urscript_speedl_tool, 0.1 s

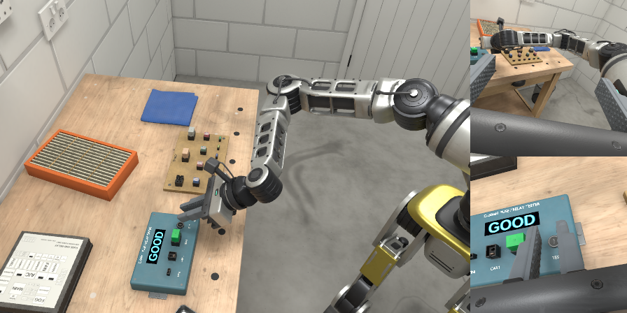R -83 745 549, -80 59 8, 10 0 100, 18. L 431 477 310, -66 7 75, 74 -13 66, 110. Camera 1714, 3 71 70, 100 -4 0

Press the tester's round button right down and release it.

speedl(in_tool([0.047, -0.001, -0.210, 0.00, 0.00, 0.00]), a=5) # right
rq_move(120) # right
speedl(in_tool([0.000, 0.000, 0.000, 0.00, 0.00, 0.00]), a=5) # left
rq_move(0) # left
